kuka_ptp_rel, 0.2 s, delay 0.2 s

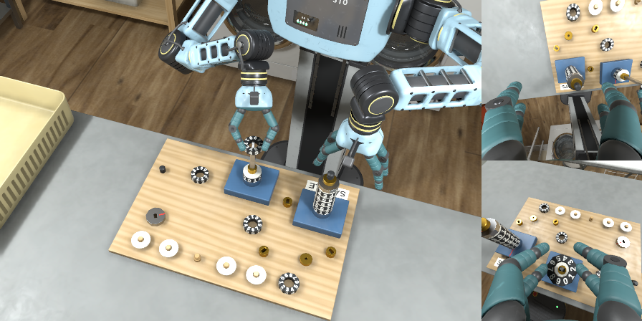R joints 43 25 -49 130 31 -98 131, 459 -23 198, 59 29 -76, 44 -90 0, 34, tips 19 -25 131, 19 25 131, -19 28 131, -19 -29 131. L joints 111 49 -96 100 -75 97 -38, 469 203 263, 0 0 -100, 0 -100 0, 112, tips 19 66 131, 19 -66 131, -19 -66 131, -19 66 131. Torso joints 731. Camera 1116 266 1111, -53 -26 -81, -44 90 0

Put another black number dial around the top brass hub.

R: PTP_REL {A1 -1.15, A2 0.38, A3 -0.94, A4 -0.33, A5 -1.54, A6 1.24, A7 0.34}
R: GRIP(46.5)
R: SET_index({index_x 0.0, index_y 1.0, index_z 0.0})
R: SET_middle({middle_x 0.0, middle_y 2.0, middle_z 0.0})
R: SET_ring({ring_x 0.0, ring_y -2.0, ring_z 0.0})
